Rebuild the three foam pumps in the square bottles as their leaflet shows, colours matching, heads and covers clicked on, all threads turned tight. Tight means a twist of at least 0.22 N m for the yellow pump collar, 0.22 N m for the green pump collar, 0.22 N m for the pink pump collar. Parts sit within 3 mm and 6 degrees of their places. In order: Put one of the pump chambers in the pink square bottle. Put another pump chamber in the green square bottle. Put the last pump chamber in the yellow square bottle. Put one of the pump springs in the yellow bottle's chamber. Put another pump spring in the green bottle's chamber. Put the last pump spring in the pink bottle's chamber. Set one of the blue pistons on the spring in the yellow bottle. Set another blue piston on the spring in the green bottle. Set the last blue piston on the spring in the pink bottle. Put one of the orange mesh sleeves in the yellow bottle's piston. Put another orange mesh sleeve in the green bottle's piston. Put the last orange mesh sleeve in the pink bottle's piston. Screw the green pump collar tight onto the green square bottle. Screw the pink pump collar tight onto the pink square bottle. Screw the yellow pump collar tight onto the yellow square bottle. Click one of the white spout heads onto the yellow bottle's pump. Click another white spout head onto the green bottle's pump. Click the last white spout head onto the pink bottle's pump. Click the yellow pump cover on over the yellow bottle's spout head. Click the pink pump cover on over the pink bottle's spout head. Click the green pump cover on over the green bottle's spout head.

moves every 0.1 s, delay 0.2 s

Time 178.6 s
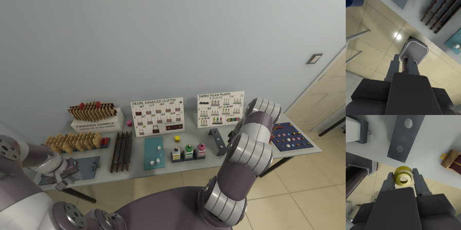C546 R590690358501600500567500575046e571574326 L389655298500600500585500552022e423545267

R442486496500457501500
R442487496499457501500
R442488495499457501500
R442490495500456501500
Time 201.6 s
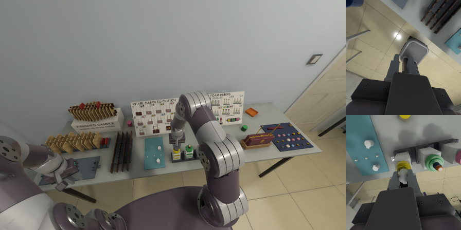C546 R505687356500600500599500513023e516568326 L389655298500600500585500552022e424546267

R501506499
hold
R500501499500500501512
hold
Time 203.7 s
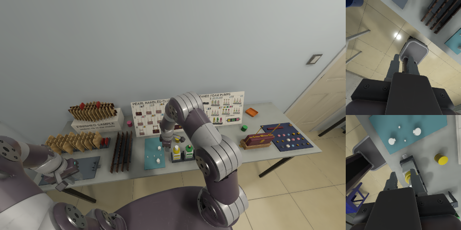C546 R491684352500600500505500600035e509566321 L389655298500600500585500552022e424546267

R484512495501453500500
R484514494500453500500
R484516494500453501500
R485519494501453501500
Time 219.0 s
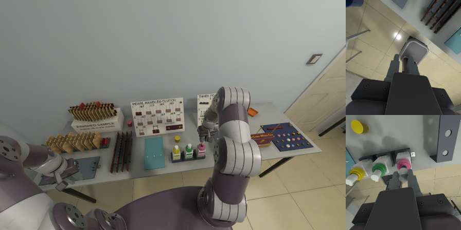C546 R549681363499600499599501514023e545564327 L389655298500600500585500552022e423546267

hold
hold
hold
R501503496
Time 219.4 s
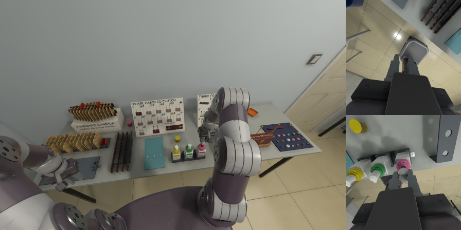C546 R549681363500600500599500514023e545564327 L389655298500600500585500552022e423546267

R501507492
R500512493
R500514497
R500514499
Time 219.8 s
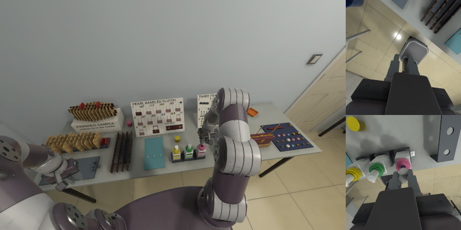C546 R549683361500600500599500514023e545565327 L389655298500600500585500552022e423546267

R500513499
R500513498
R501513498
R501511499
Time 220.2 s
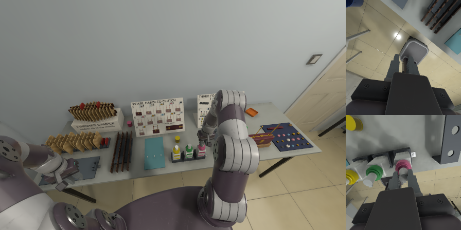C546 R549689362500600500599500514023e546569330 L389656298500600500585500552022e424546268

hold
R501505499
R501500499
R501496499
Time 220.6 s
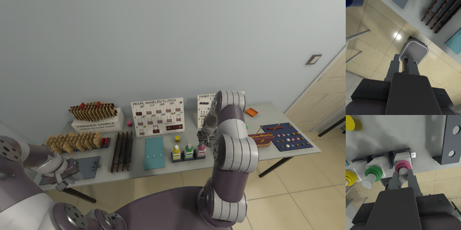C546 R549689362500600500599500514023e546570331 L389656298500600500585500552022e424546268

R500493499
hold
R500496498
hold
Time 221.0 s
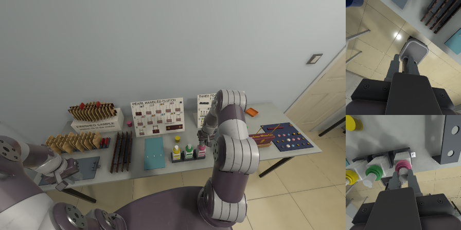C546 R549688361500600500599500514023e545569329 L389655297500600500585500552022e423546267

hold
R500503499
R500506499
hold
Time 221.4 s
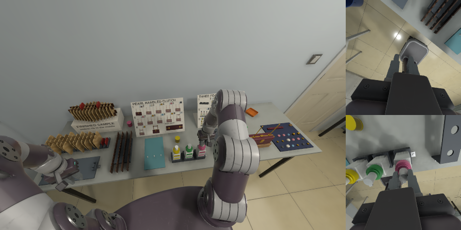C546 R549688361500600500599500514023e545569329 L389655298500600500585500552022e423546267

R501500499501501500512
hold
R500500499500500500500
hold
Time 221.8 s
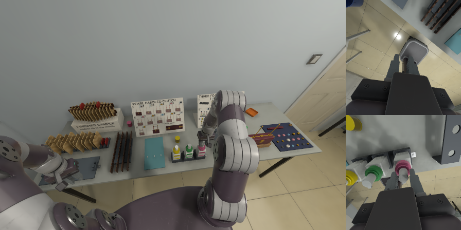C546 R549689361500600500599500513035e545569330 L389655298500600500585500552022e423546267

hold
hold
hold
hold
hold
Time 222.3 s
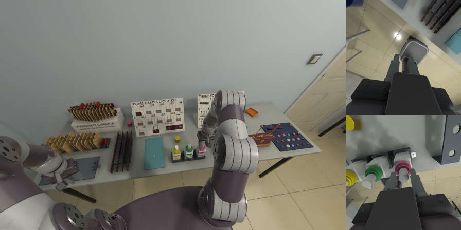C546 R549689361500600500599500513035e545569330 L389655298500600500585500552022e423546267

R500499499
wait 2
R500482499500500500519
R498466501
R486469510500499500500
R472484521500498500500
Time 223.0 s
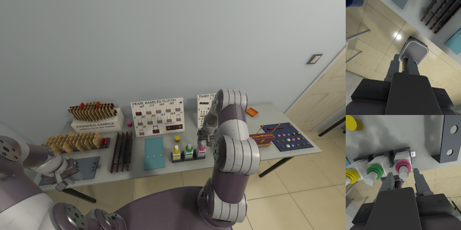C546 R549684361500600500599500513054e545567328 L389655297500600500585500552022e423546267

R463504529500497500500
R461520531500497500500
R462529530500497500500
R463531530500497501500
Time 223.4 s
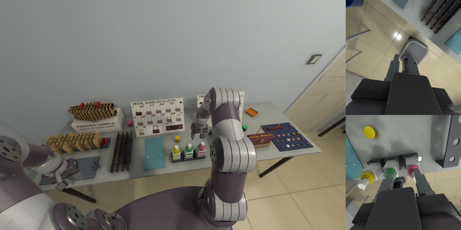C546 R535682372501600500599499517054e536569331 L389655298500600500585500552022e424546267

R465533528501497501500
R465535527501497501500
R466536526501498501500
R468536525501498501500
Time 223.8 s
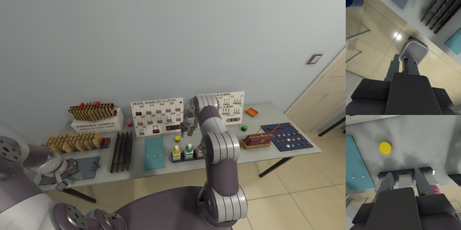C546 R522695383501600499598500521054e529581339 L389655297500600500585500552022e424546267

R475533520502498501500
R483526513
R492514506
hold
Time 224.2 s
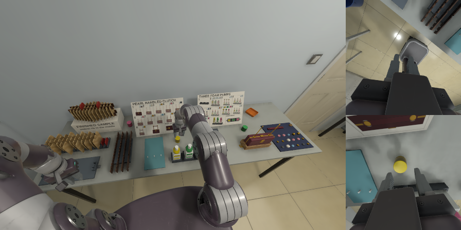C547 R509710393500600499597500524054e521604345 L389655297500600500585500552022e424546266

hold
hold
R500507497
R499515495
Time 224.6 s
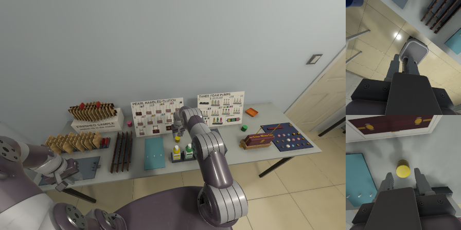C546 R509711394500600500597500524054e520605346 L389655297500600500585500552022e424546267

R500521496
R500523498
R501523499
R501519499
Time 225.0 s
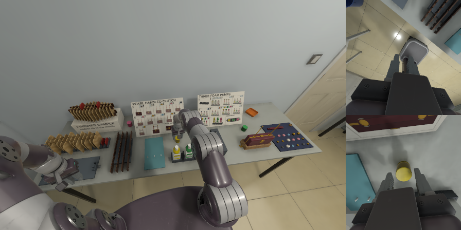C546 R508720393500600500597500524054e520612346 L389655297500600500585500552022e424546267

R500510499
hold
hold
hold
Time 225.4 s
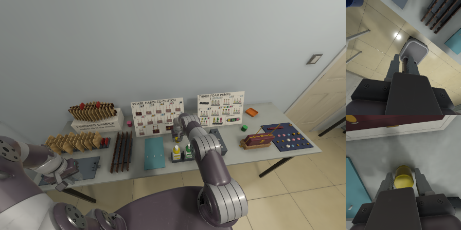C546 R508725392500600500597500524054e520617346 L389655297500600500585500552022e424546267

R501499500500499500484
hold
R501499499500500500500
hold
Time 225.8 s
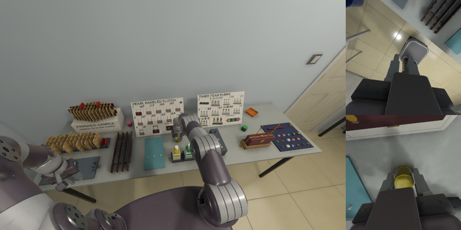C546 R508725393500600500597500524040e520617346 L389655297500600500585500552022e424546267

hold
hold
R500491499500500500497
R500480499
R500464497
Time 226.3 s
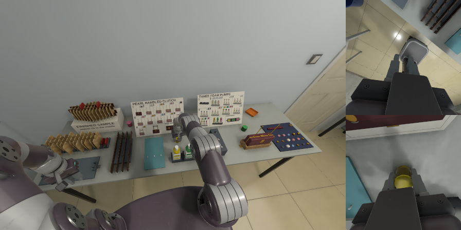C546 R508725392500600500597500524039e520617346 L389655297500600500585500552022e424546267

R500452492
R500447485500500500497
R499448478
R498450472
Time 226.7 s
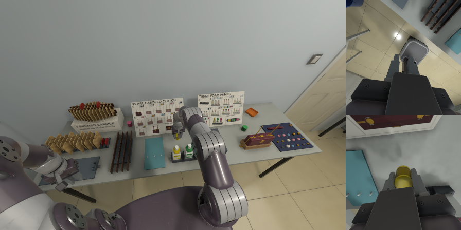C546 R508709390500600501597500524039e520603344 L389655297500600500585500552022e424546267

R498454466
R497458461
R497462456
R497469452
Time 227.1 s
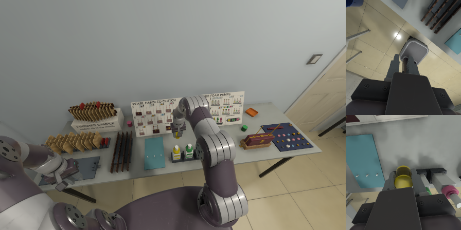C546 R507687376500600502597500524039e519575333 L389655297500600500585500552022e424546267

R497478451
R497492460498500500500
R498504472
R500507485
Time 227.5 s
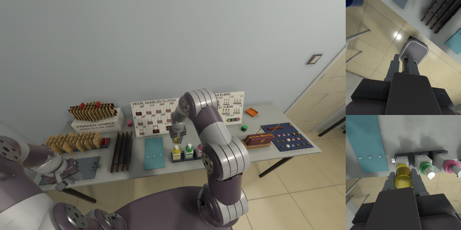C546 R505678358500600501597500524039e519562322 L389655298500600500585500552022e424546267

hold
hold
hold
R501502499500500500492
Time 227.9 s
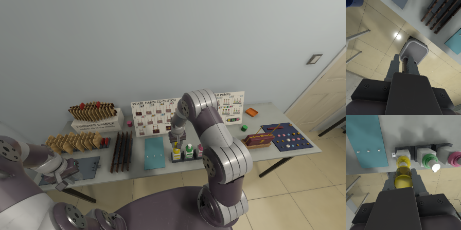C546 R505680354500600500597500524039e518562321 L389655298500600500585500552022e424546267

R501507499
R501512499500500500492
R500516499
R500517500
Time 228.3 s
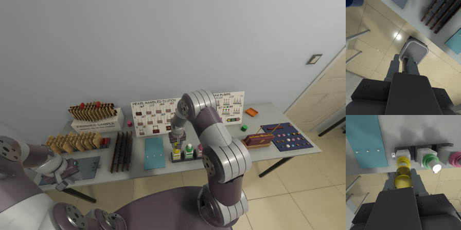C546 R505683354500600500597500524037e518565323 L389655298500600500585500552022e424546267

R501516501
R501515501
R501514500
R501513499
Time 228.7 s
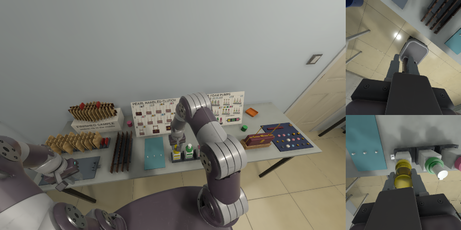C546 R505689355500600500597500524039e517569325 L389655298500600500585500552022e424546267

R500511499
R501510499
R501509499
R501506499
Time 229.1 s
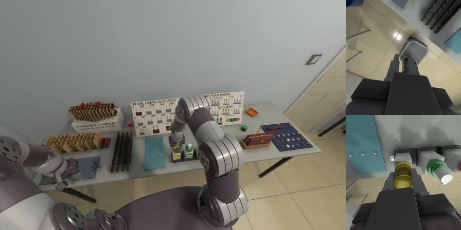C546 R505692356500600500597500524040e516572329 L389656298500600500585500552022e423546268

R501501499
R501497499
R501494499
R501493499
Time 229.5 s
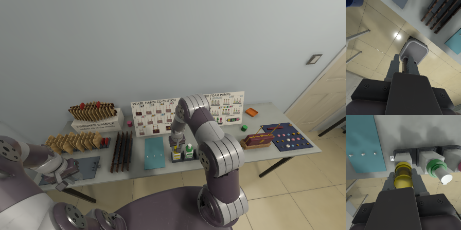C546 R505692355500600500597500524040e516572327 L389655298500600500585500552022e424546267

hold
hold
hold
R500503499
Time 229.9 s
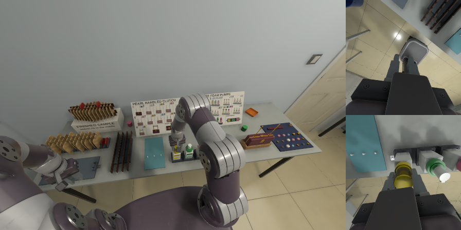C546 R505691355500600500597500524040e516570326 L389655298500600500585500552022e424546267

R500506499
R501504499
R501501499500500500514
hold
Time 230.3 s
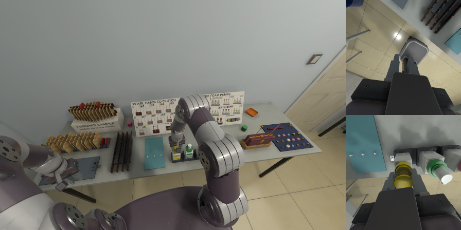C546 R505692355500600500597500524040e516572327 L389655298500600500585500552022e424546267

hold
hold
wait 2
R501491499 L501499499500500500532
R501482499
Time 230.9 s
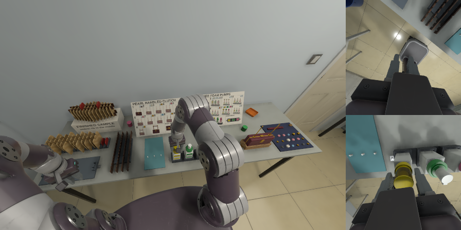C546 R505693355500600500597500524054e516572327 L389655298500600500585500552022e424546267

R501474500
R503470498
R514465496500502500500
R527462494500503500500
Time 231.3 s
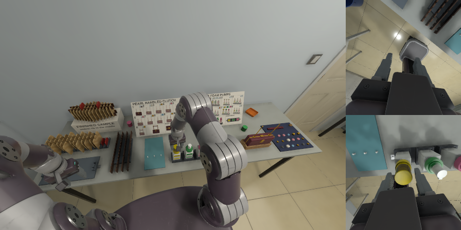C546 R505684355500600500597500524054e518565322 L389655297500600500585500552054e424546267

R538463492499504500500
R544467491499505500500
R547471490499506499500
R549473490499506499500
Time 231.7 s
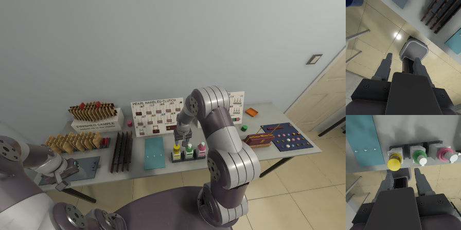C546 R517669353499600500598501520054e528553313 L389655298500600500585500552054e424546267

R550475489500506499500
R548478489500505499500
R540486491499505499500
R530493494
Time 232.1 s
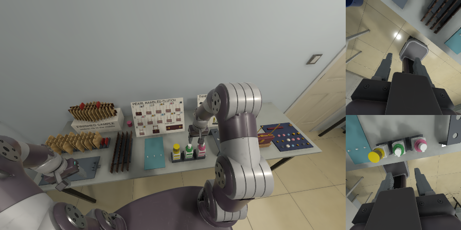C546 R537658349499600501599501511054e539546304 L389655298500600500585500552054e423546267

R516498496499502499500
R506499498
hold
R501500499500500499500
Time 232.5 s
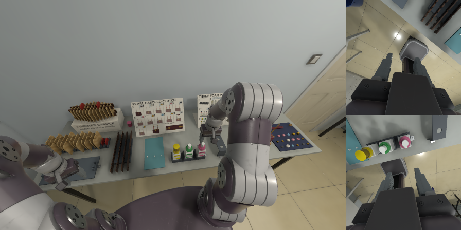C546 R546656347499600500600501507054e541545302 L389655298500600500585500552054e423546267

hold
hold
hold
B507502500
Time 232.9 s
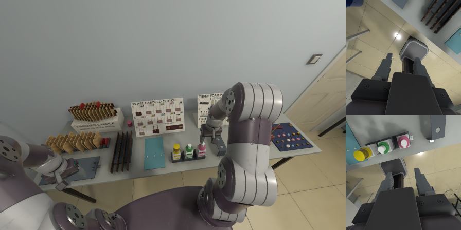C546 R547656347500600500600500507054e542545303 L389655298500600500585500552054e423546267

B518504500
B531507500
R497501505 B542509499
B552512499
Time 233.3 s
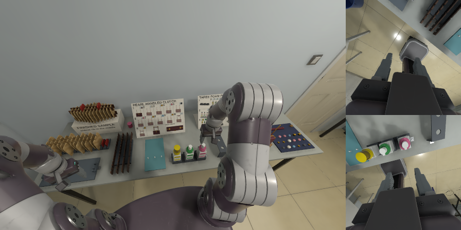C546 R546655348500600500600500507054e540545305 L388655299500600501585500552054e422546270

B558513499
B561514500
B562514500
B561514499
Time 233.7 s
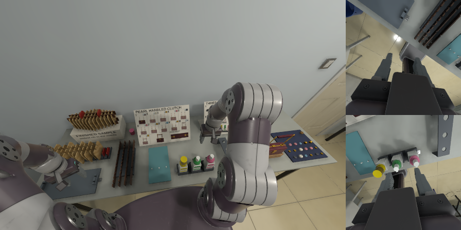C546 R547656347500600500600500507054e543545299 L389655298500600500585500552054e425546264

B556512499
B549511499
B538509500
B526506500
